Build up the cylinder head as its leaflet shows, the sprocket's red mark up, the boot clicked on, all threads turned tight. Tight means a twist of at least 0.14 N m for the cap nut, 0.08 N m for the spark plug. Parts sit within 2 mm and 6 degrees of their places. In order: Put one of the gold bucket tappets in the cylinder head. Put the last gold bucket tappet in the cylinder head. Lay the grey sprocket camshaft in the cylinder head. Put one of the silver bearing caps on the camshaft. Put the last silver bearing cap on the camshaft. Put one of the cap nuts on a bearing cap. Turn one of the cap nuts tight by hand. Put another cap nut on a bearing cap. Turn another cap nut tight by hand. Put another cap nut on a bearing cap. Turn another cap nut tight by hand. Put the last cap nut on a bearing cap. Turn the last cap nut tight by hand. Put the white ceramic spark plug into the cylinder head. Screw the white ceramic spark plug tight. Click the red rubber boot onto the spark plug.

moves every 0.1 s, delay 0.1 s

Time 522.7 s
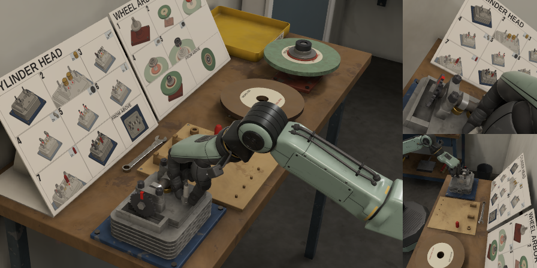C533 R503707510491599505428490569000t514542648i522569650m508554576r487552568e610674456

R501499502500509500500
R501499502500506500500
Rt515536484
hold
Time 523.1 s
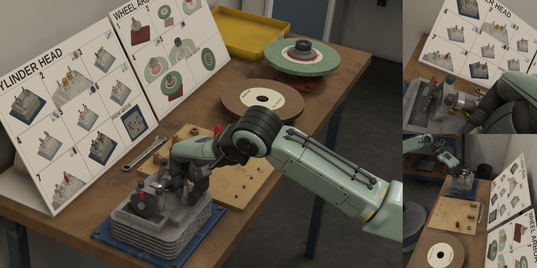C533 R503707510491599505438491578000t513542648i522569650m508554576r487552568e609674456

hold
R500500500500500500500
Rt515536484i506469485
hold
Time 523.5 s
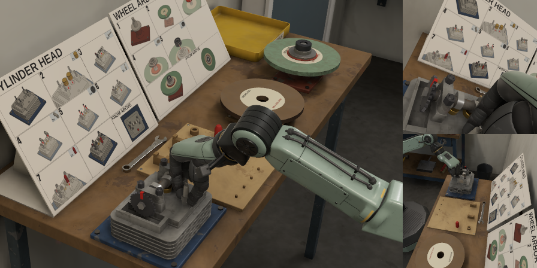C533 R503707510491599505438491578000t514542648i522569650m508554576r487552568e609674456

hold
Rt510523492i503480492
Rt501504499i500496499
Rt499499500i499500500
Rt500499500i499501500
hold
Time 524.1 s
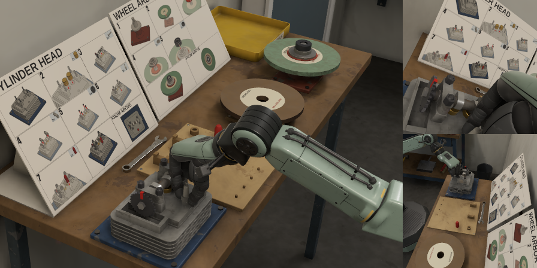C533 R503707510491599505438491578004t513539648i522571650m508554576r487552568e609674456

Rt501500500i500501500
Rt501497500i499504500
Rt504494500i499507500m500500502r500498505
Rt506495500i499507500m500499508r500499506
Rt504498500i499503500m500499506r500499506
R501500501t502501500i500499500m500497506r500499506
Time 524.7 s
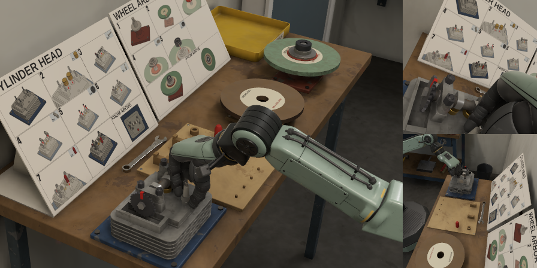C533 R503707510491599505438491578012t517535648i521577650m508553579r487551572e609674456

R501500501500499500500i500498500m500498505r500498505
R501499501500498500500r500498504
R501499501501496500500
R500500500501496500500m499501502r500500501
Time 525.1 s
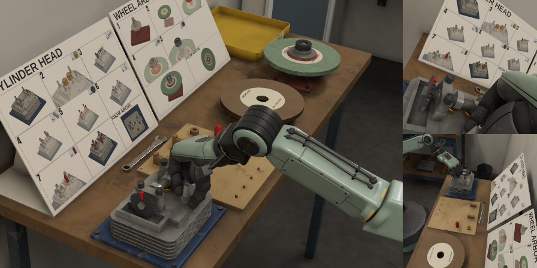C533 R504707511491599504437491577009t519535648i521577650m509550586r487549578e609674456

R500500500r500500501
hold
Rt501500500m500501502
hold
R500497500m500501501
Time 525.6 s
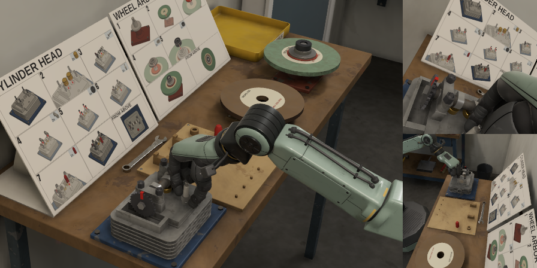C533 R504707511491599505434490574010t519535648i521577650m508552589r487548580e609674456

R500491500
R500485500
R500480500
R500478500
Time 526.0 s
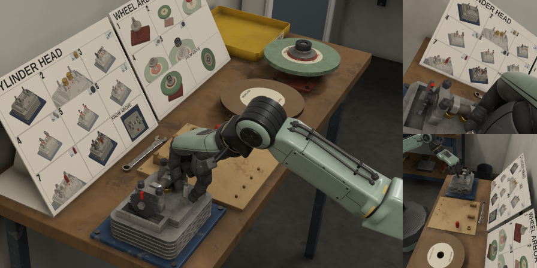C533 R504702511491599505434490574010t520535648i521577650m508552589r487548580e609674457

R500480500
R500485500
hold
hold
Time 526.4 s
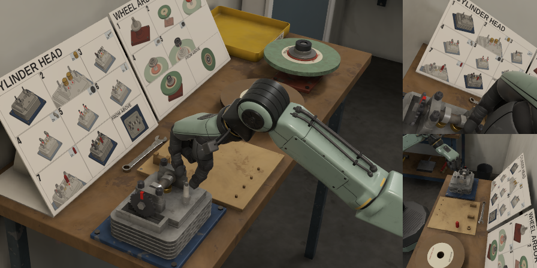C533 R504694511491599505434490574010t520535648i521577650m508552589r487548580e606674458

R500500500
hold
Ri500501500
Rt500492502i500511502m500501509
Rt499475503i502527503m499510533
Rt500464501i506538500m497541553
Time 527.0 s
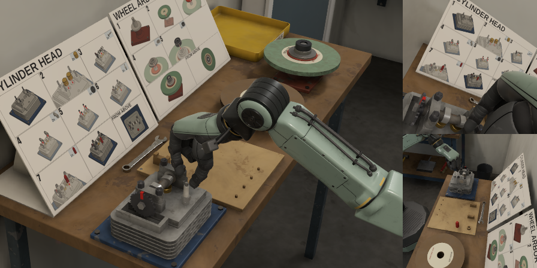C533 R504694511491599505434490574013t520534649i521580651m508552592r487548580e606673458

Rt501465498i509534497m500566547
Rt501474496i507521496m502561524
Rt500486497i504510498m502531504
Rm501512500
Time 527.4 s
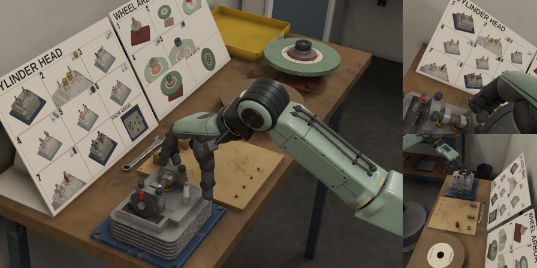C533 R504694511491599505434490574106t520493649i529622650m507613650r487548580e606673458

hold
hold
R501493505t500502501i500498501m500495500
R503487513t500506501i500495500m500491500
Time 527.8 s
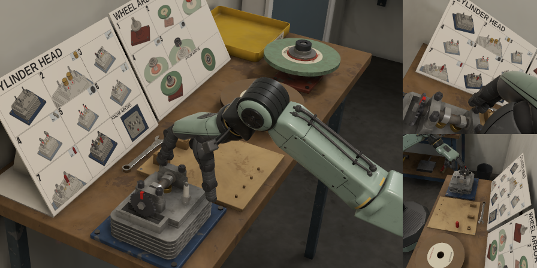C533 R504694511491599505434490574115t519487648i530624650m508625650r487548580e606673458

R505492527t500509501i500492500m500489500
R508502540499500499500t500511501i501491500m500489500
R509507549499500498500i501491500m500489500
R509509552500500498500t500506499i500490500m500489500
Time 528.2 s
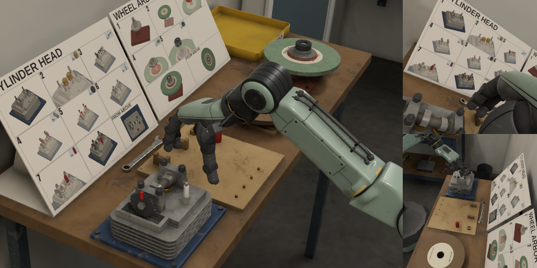C533 R506692522491600504434491574099t520496650i530615650m508613650r487548580e603673462

R510509552500500498500t500505499i500490500m500489500
R510509552t500507499i500490500m500490500
R509509552500500499500t500509500i500489500m500490500
R510510552t500510500i500489500m500489500
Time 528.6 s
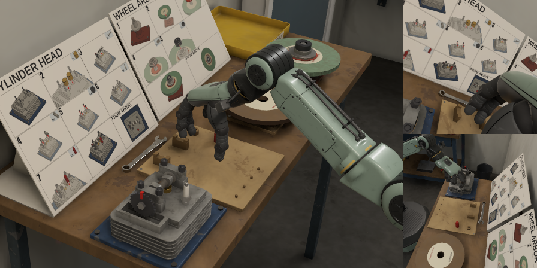C533 R512696545494600503433494574077t520505649i531602650m508599650r487548580e599670471

R510509552500501499500t500510500i500489500m500489500
R510509552500501498500t500510500i500489500m500489500
R509509551500500498500t500510500i500494500m500495500
R509510549t500510500i500494500m500497500
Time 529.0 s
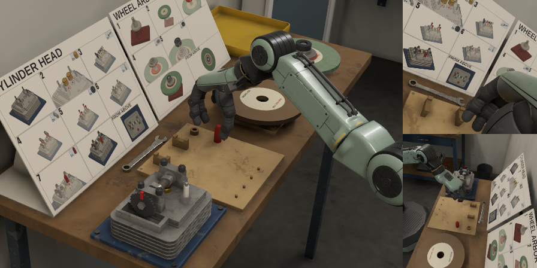C533 R517700568497600501433497574050t520517649i531588650m508585650r487548580e595666484

R508509545500500499500t500510500
R507509539t500507499i499493499m500495499r500500499
R505512530501501499500t500500499i500499500m500499500r499500500
R504515521t500501500r500500501
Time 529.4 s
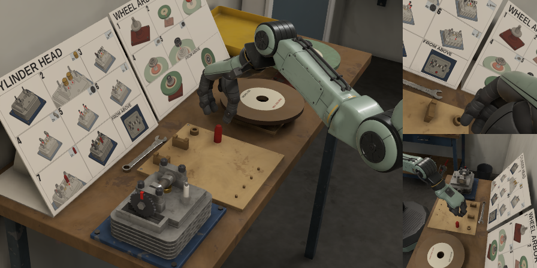C533 R521704588499600500433499574033t520529649i531581650m508581650r487548580e592659497

R501514511t500501500r500500501
R500513503i500501500
R499508499
hold
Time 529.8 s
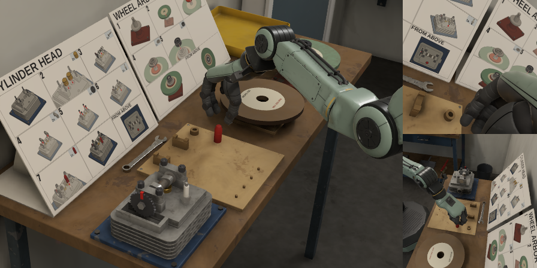C533 R523711594499600500433500575033t520530648i531581650m508581650r487548580e592656501

hold
hold
R499507500499500499500
R499515501
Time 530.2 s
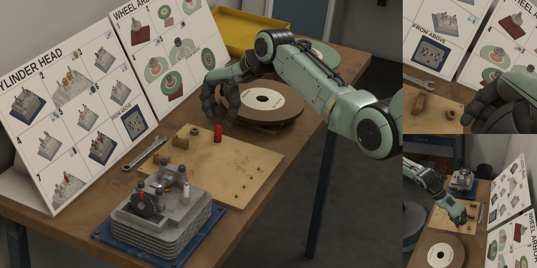C533 R523711594499600501433499575033t520530648i531582650m508581650r487548580e592657501

R499518501
R499518500
R500515499
R500511499
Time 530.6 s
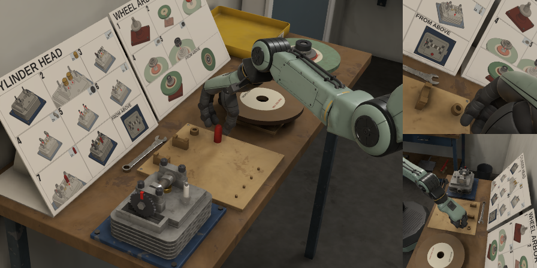C533 R522719594500600499433501575033t520530648i531582650m508581650r487548580e591656502

hold
R500501500
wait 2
Rt500503500i500496500m500496500
Rt500504500i500494500m500495500
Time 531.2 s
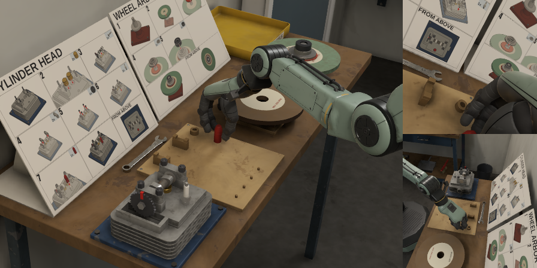C533 R522721594500600500433500575032t520530648i531582650m508581650r487548580e591656502

Ri500494500m500495500
Rt499503501i500494500m500495500
Rt499503501i500494500m500495500
Rt500504500i500494500m500495500
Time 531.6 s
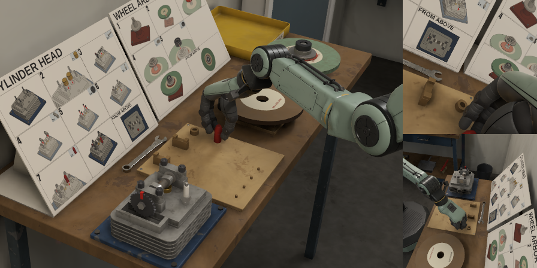C533 R522721594500600500433500575022t520534649i531575650m508575650r487548580e591656502

Rt500506500i500494500m500495500
Rt500506500i500494500m500495500
Rt500501500i500498500m500494500
Rt500504499i499497499m500498499r500500499
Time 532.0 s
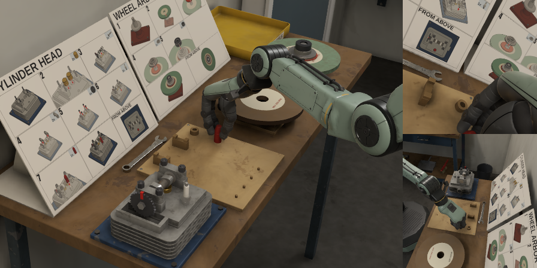C533 R522721594500600500433500575012t519538649i531568651m508570650r487548580e591656502

Rt501508497i499496498m500498498r500500497
Rt501510497r500500496
Rt501508498r500500496
Rr500500496
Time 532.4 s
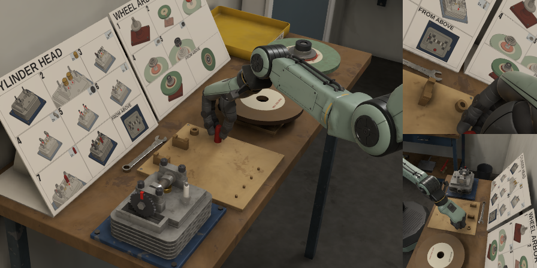C533 R522721594500600500433500575010t519539649i531568650m508569650r487548577e591656502

Rm500497498r500500497
Rr500500497
Ri499496499m500497499r500501497
R500495499t501511497i499494498m500496499r500501497
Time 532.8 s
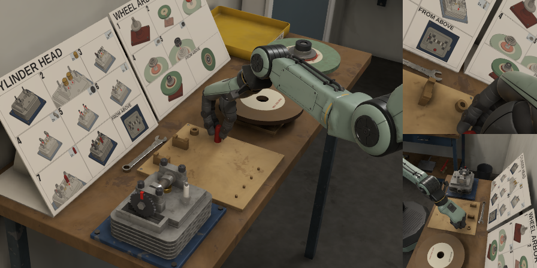C533 R522721594500600500433500575009t519540649i531568650m508569649r487548573e591656502

R500485499t501513496i499493497m500495498r500501497
R499477491m499494497
R496474479t502514496i498492497m499493497r500501498
R494475466t502515496
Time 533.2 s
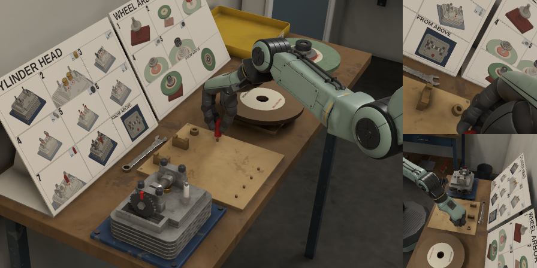C533 R522716592500600500433500575008t519541648i531567650m508568649r487550569e591657500

R491478457r500502499
R490481452i498492497
R490483451i498491497r500501499
R491483452
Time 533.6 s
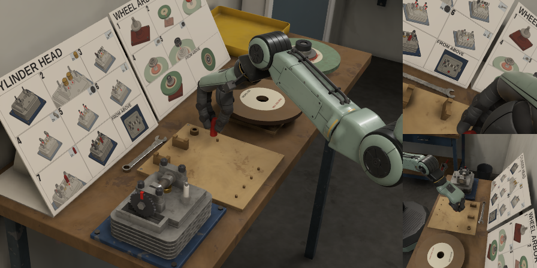C533 R518706575500600501434499575007t519542648i531567650m508568649r486552568e594664488

R491483452
R490483451
R490483451
R490482451
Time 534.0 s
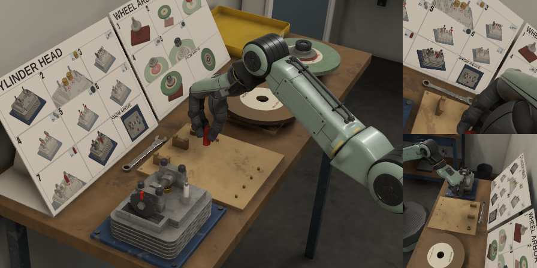C533 R513698554500600501434499575006t519542649i531566650m508568649r486552567e595668477

R490482452
R490483452
R490483453
R491485456
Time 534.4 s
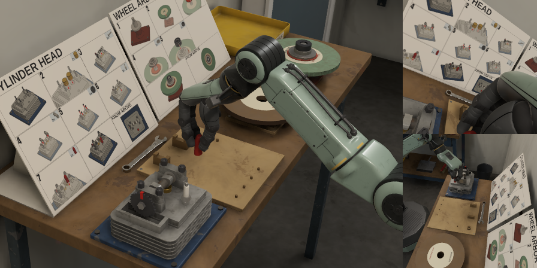C533 R508690533500600501434499575006t519542649i531566650m508568649r486552567e596670469

R492487460
R493492466
R494499473
R497506482
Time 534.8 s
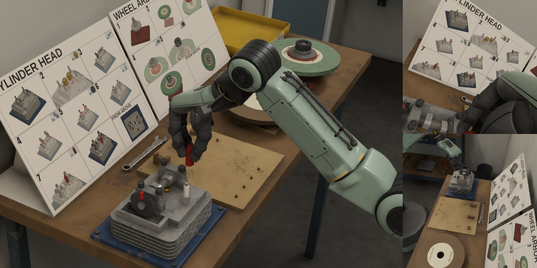C533 R504684515500600500434500575006t519542649i531566650m508568649r486552567e595671464

R499510492
R499510498499500500500
R500505500
hold
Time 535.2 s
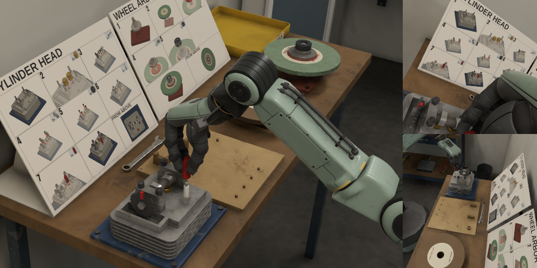C533 R503688510500600500434500575006t519542649i531566650m508568649r486552567e596671462

hold
hold
R500500500499499500500
R501501501497499501500
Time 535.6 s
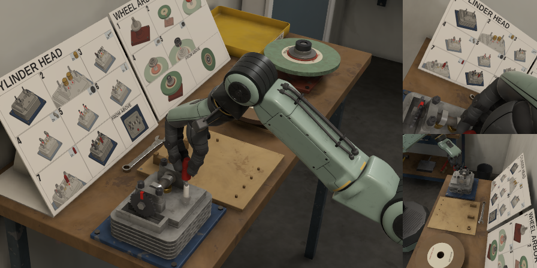C533 R503688510500600499433501575008t519541649i531567650m508568650r486552567e596671462

R501503501
R501505500
R500505499
R500505500
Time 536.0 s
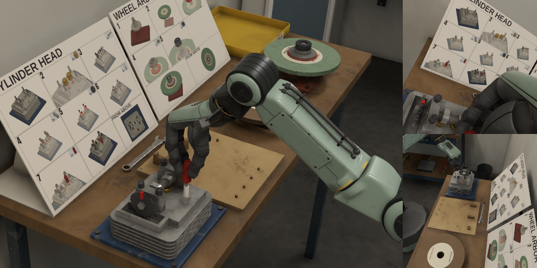C533 R504690510499600497433502574008t519541649i531567650m508568650r486552567e597671462

R500505500
R500505500
R500505500
R500505500
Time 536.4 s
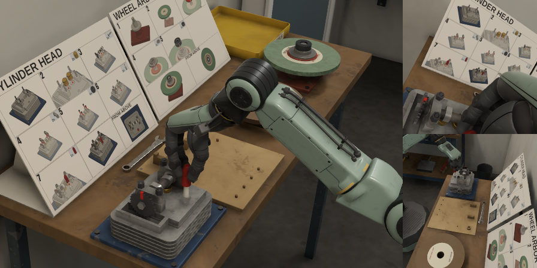C533 R504692510499600497433502574008t519540649i531567650m508568650r486552567e598672462

R500505500
R500505500
R500505500
R500505500
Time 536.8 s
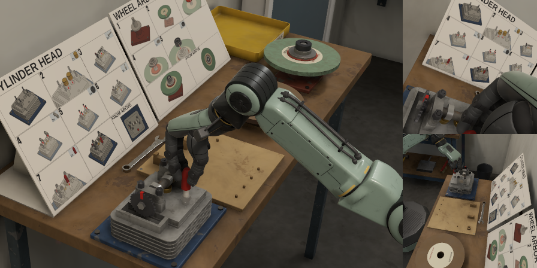C533 R503694510499600497433502574008t519540649i531567650m508568650r486552567e599672461

R500505500
R500505500
R500504500
hold
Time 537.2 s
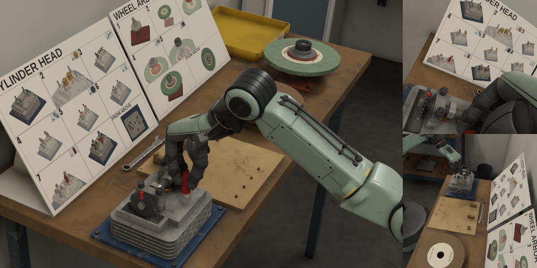C533 R504696510499600497433502574008t519540649i531567650m508568650r486552567e600672461

hold
hold
R500501500t504525490i497486494m500489495r500500501
R500503500t505535484i496481492m499485492
R500504500t505536484m499484492
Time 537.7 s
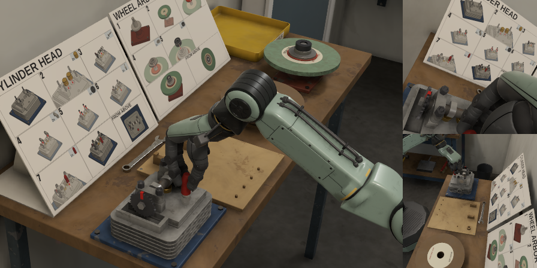C533 R504697510499600497433502574008t519541649i531567650m508568650r486552568e600672461

R500506500i495481492
R499507500r500500499
R499509500
R500510500
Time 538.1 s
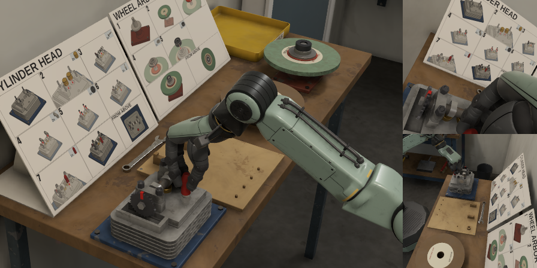C533 R504697510499600497433501574006t519542648i531566650m507568649r486552568e600672461

R500512500
R499513500
R498501501500500500500
R499501500499500499500
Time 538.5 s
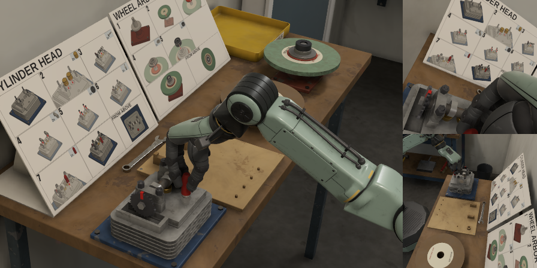C533 R504698510498600498433501574006t519542648i531567650m507568649r486552567e601672460

hold
hold
hold
hold
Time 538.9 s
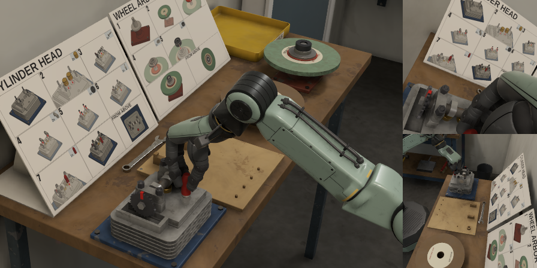C533 R504697510499600497433502574006t519542648i531566650m507568650r486552567e601672460

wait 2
R499500500
R499499500i496482492m500483491
R499497500
R499496500
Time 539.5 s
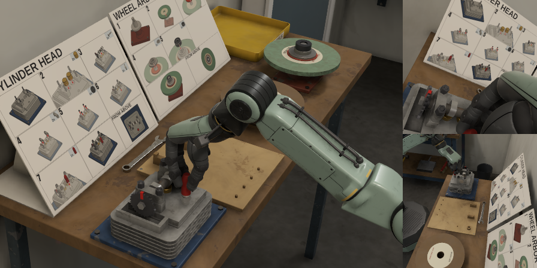C533 R504697510499600497433502574006t520542648i532566650m507568650r486552567e601672461

R500500500500500500500
hold
hold
hold
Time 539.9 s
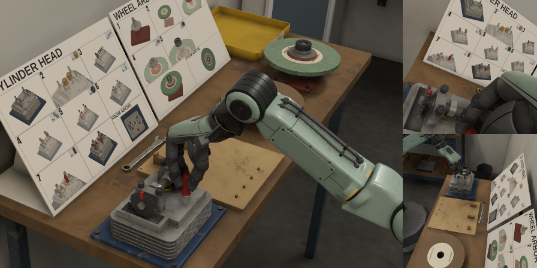C533 R504697510499600497433502574006t520542648i533566650m508568650r486552567e601672461

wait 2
Rt503532486i494483493
R499500500t501516495i497492497m500492496
Rt501500500i501500500m500499500
Rt500499500i501500500m500501500
R499500500i500501500
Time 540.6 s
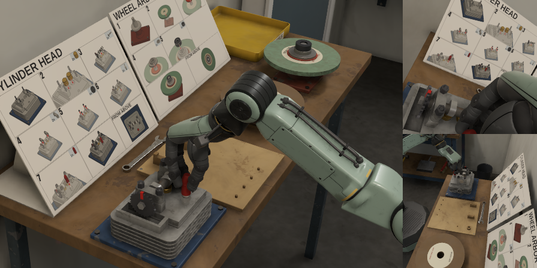C533 R504697510499600497433502574009t520540649i534567650m508568650r486552567e600672461

Rt500501500m500502500
Rt500500499i500502499m500502500
Rt500497499i500506499m500506500r500499501
Rt500493499i499513499m500510499r500498506
Rt499489500i499513501m500512500
